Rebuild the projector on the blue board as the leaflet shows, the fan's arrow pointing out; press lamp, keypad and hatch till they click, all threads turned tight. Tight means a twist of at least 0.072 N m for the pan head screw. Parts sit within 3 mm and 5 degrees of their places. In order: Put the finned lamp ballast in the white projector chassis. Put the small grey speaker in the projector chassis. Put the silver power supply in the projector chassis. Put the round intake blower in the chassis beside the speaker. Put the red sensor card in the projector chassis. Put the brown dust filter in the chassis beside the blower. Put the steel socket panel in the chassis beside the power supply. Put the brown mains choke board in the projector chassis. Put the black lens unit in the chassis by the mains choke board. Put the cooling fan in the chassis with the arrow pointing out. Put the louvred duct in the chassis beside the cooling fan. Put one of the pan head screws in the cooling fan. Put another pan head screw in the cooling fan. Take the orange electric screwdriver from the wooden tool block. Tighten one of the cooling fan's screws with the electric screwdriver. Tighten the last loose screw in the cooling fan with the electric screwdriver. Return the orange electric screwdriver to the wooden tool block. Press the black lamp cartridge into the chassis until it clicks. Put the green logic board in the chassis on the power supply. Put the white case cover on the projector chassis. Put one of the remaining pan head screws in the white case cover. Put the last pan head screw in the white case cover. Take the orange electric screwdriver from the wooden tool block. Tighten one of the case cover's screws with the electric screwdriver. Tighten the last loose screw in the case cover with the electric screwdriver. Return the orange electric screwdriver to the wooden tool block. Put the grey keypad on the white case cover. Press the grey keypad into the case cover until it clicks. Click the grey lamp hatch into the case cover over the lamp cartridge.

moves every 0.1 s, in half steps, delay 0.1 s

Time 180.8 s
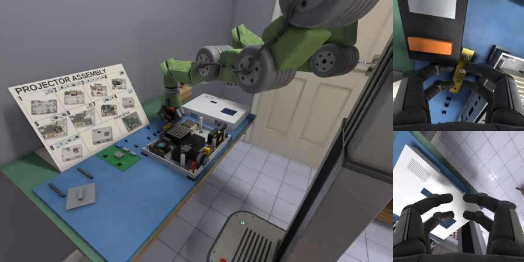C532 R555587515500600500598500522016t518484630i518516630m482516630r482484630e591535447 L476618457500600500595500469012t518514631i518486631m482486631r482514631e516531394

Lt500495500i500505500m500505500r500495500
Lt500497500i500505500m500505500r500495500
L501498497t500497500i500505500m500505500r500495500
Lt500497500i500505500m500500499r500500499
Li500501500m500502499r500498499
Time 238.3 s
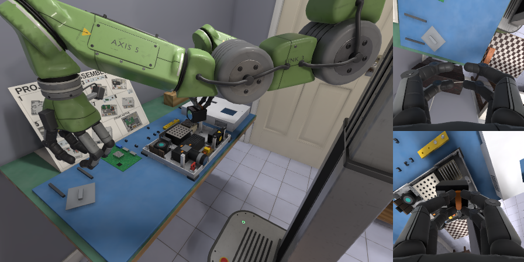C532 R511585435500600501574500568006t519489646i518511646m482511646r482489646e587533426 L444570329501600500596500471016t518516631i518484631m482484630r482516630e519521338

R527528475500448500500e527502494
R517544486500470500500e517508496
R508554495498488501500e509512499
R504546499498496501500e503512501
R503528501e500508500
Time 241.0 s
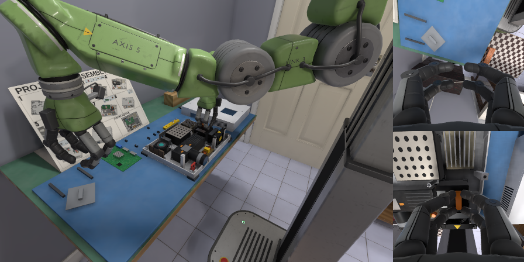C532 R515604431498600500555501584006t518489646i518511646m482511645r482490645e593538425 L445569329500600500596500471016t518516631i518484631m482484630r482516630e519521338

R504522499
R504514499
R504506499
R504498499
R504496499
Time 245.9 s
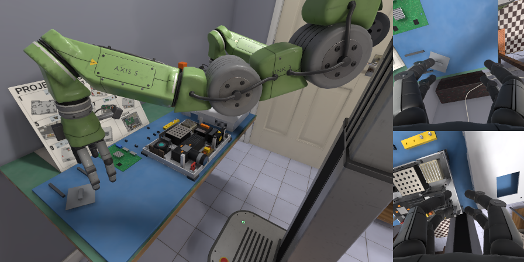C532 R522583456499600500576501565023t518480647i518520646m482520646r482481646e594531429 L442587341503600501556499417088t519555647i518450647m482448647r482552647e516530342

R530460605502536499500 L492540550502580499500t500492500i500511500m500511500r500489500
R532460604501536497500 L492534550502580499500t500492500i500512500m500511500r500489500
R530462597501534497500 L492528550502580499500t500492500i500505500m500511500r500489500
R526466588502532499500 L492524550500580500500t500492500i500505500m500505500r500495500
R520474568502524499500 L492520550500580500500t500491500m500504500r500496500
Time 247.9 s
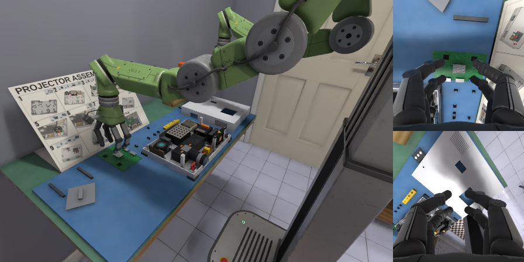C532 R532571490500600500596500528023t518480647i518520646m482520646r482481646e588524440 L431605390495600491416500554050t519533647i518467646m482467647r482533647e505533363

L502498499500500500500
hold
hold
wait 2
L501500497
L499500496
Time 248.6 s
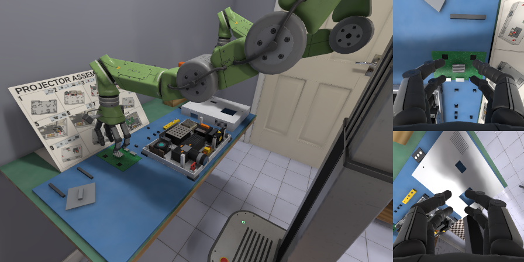C532 R532571490500600500596500528023t518480647i518520646m482520646r482481646e588524440 L431605390495599491416500554050t519533647i518467646m482467647r482533647e504533363

hold
hold
hold
L502506499
L502516499
L502530499
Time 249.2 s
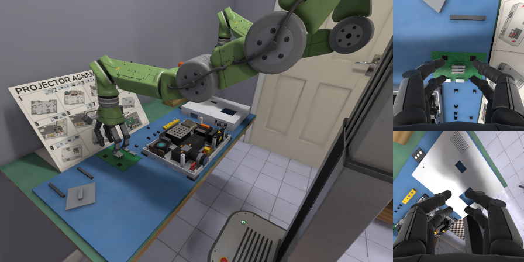C532 R532571490500600500596500528023t518480647i518520646m482520646r482481646e588524440 L431606390495599491416500554050t519533647i518467646m482467647r482533647e504533363

L502540499501498502500
L502542499
L502534499
L503522501
L503512501
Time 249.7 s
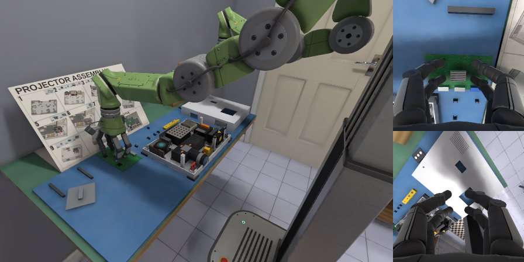C532 R532571490500600500596500528023t518480647i518520646m482520646r482481646e588524440 L431616390495599492415500553050t519533647i518467646m482467647r482533647e502533364

hold
L502500499
hold
hold
Lt500497500i500502500m500502500r500497500
Lt500491500i500508500m500508500r500492500
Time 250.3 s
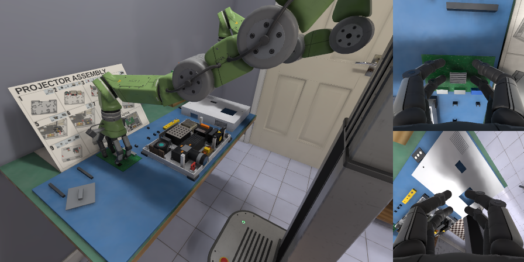C532 R532571490500600500596500528023t518480647i518520646m482520646r482481646e588524440 L431617390494600492415500553049t519532647i518467646m482467646r482533647e502533364

Lt500488500i500512500m500512500r500488500
Lt500494500m500511500r500494500
Lt500496500i500505500m500505500r500495500
Lt500497499
Lt500492497i500508497m500509497r500490497
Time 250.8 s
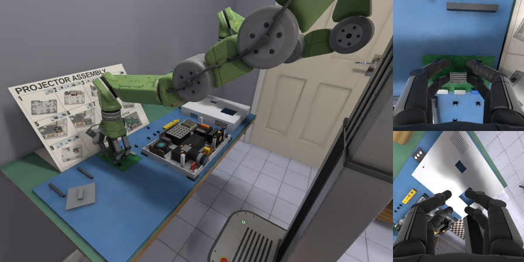C532 R532571490500600500596500528023t518480647i518520646m482520646r482481646e588524440 L431617390494600492415500553026t519521647i518479646m482476647r482524647e502533364

Lt500488495i500516494m500517494r500482493
Lt500489496i500516494m500519493r500481493
Lt500495498i500508497m500517494r500483494
L502496499t500510504i500488505m500503501r500498501
L502484499
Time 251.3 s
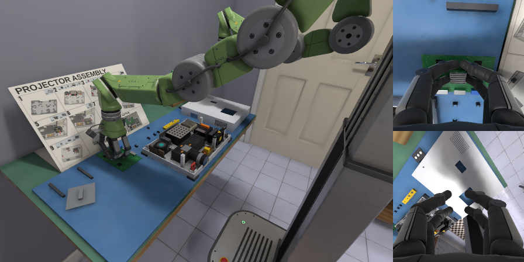C532 R532571490500600500596500528023t518480647i518520646m482520646r482481646e588524440 L431617390494599492415500553005t518512643i518491642m482477646r482522646e502533364

L504470499m500504501
L513446501502494499500m500506500
L525428505502484499500m500506499r500495499
L549428513500464500500m500506498
L576440522499446498500m500506498r500494498
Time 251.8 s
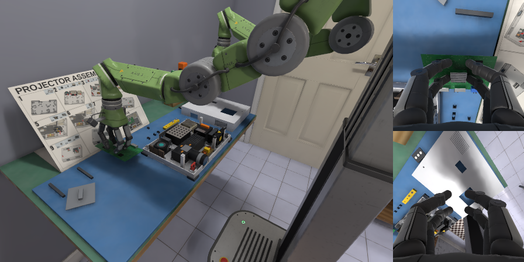C532 R532571490500600500596500528023t518480647i518520646m482520646r482481646e588524440 L436604391495600492409499542024t519520646i518480647m482477648r482524648e509535362

L595462529499432498500m500507498r500493498
L606482534501422497500m500507498r500492498
L610496533501420497500r500492498
L610500533499418496500m500508497e555506493
L610502533499418496500r500491497e551506491
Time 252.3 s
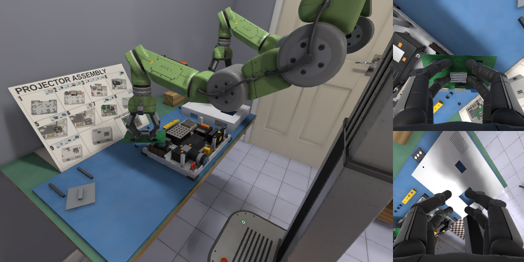C532 R532571490500600500596500528023t518480647i518520646m482520646r482481646e588524440 L464598400501600491403499474024t518520646i518480647m482477648r482523648e526537360

L610502533501418497500r500490497
L606504531501422497500m500509497
L601504527501426497500r500490497
L576502522501444497500m500510497r500489497
L549504513501464497500
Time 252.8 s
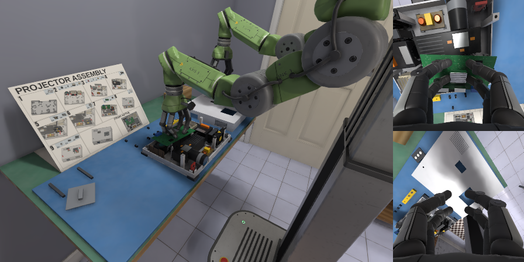C532 R532571490500600500596500528023t518480647i518520646m482520646r482481646e588524440 L489599408507600494440499420024t519520646i518480647m482477647r482523647e538537355

L523502506501482497500m500511497r500488496
L508500502
hold
Lm500512496r500488496
Lr500487496
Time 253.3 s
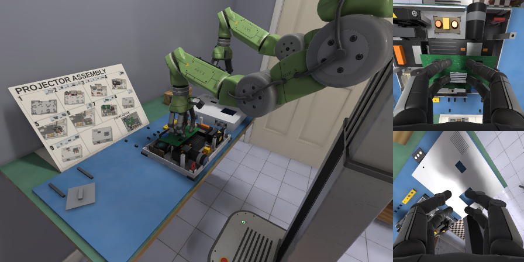C532 R532571491500600500596500528023t518480647i518520646m482520646r482481646e588524440 L492600409508599494446500416024t518520646i518480647m482477647r482522647e539537355

Lm500513496
hold
L502500499503500505500m500514495r500486495
L502504499505498508500
L503510498508498512500
L503514498509500513500m500515495r500485495
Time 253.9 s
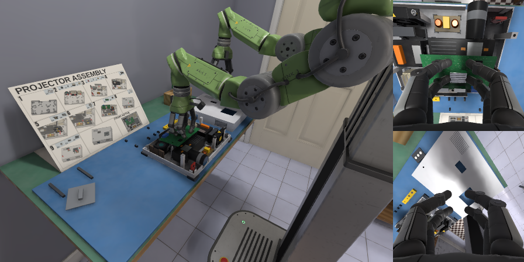C532 R532571491500600500596500528023t518480647i518520646m482520646r482481646e588524440 L492600409504600497447500415024t518520646i518480647m482477647r482522647e542538352

L503518498
L502520499
L502518499501500502500m500516495r500484495
L502512499
Lm500517495
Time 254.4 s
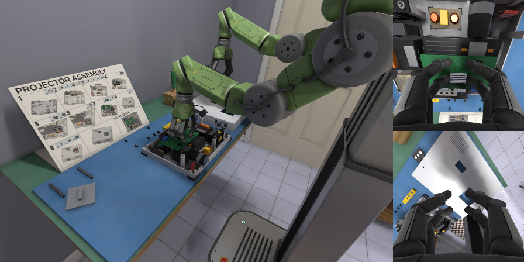C532 R532571491500600500596500528023t518480647i518520646m482520646r482481646e588524440 L492605409499600500447500415024t519520646i518480647m482477647r482522647e544540350

L502500499r500483495
hold
Lm500517494
Lm500518494r500482494
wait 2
Lr500481494
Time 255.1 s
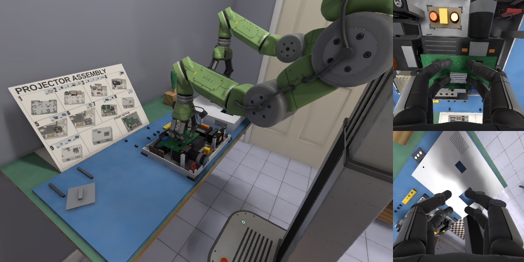C532 R532571490500600500596500528023t518480647i518520646m482520646r482481646e588524440 L492606409499600500447500415024t518520646i518480647m482478647r482522647e544541350

Lm500519494
Lr500480493
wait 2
Lt500506500i500494500m500513494r500486494
Lt500511500i500489500m500507495r500492495
Li500490500m500505496r500494496
Li500492500m500504497r500495497
Li500494500m500503498r500497497
Lt500504501i500494501m500501499r500498499
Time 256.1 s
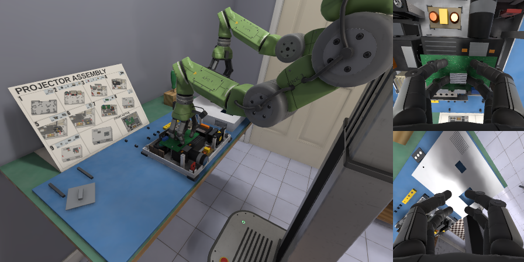C532 R532571490500600500596500528023t518480647i518520646m482520646r482481646e588524440 L492606409499600500447500415041t518529646i518472646m482477644r482524644e544541350

Li500493501m500500499r500499499
Lt500505501i500493501m500499500r500501500
L501500497i500493501m500497501r500502501
Lt500505501i500493501m500496502r500503501
L502498499t500506501i500492502m500494502r500505502
L502492499r500505501
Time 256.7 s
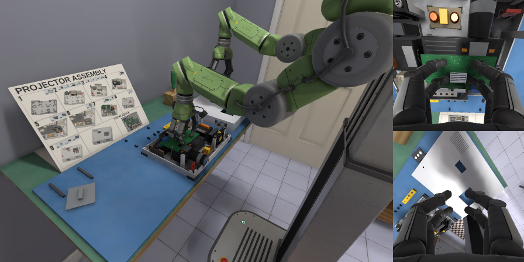C532 R532571491500600500596500528023t518480647i518520646m482520646r482481646e588524440 L492606409499600500447500415047t518531647i518469646m482472646r482527646e544540351

L501478497t500503500r500504501
L501456497t500498499i500501499m500498500
L500448500i500504499
L502458499t500498500i500505499
L502474499
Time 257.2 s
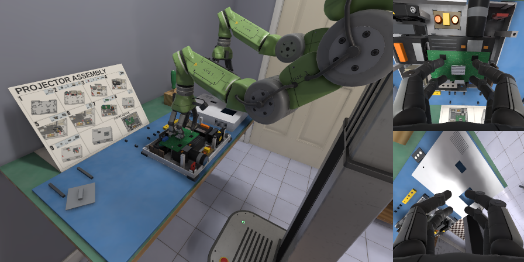C532 R532571490500600500596500528023t518480647i518520646m482520646r482481646e588524440 L492596409499600501447500415050t518532646i518467647m482469646r482531646e544538350

Lt500499500
hold
hold
hold
L502488499
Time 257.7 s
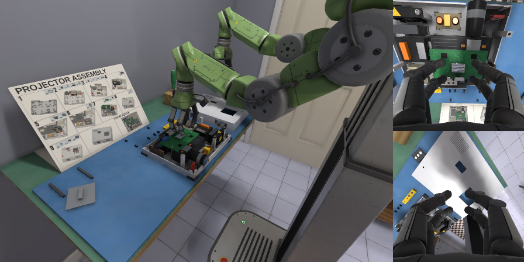C532 R532571491500600500596500528023t518480647i518520646m482520646r482481646e588524440 L492595409499600500447500415047t518532647i518468647m482469646r482531646e544537351

L502476499
L501458497
L501440497
L502432499
L502434499
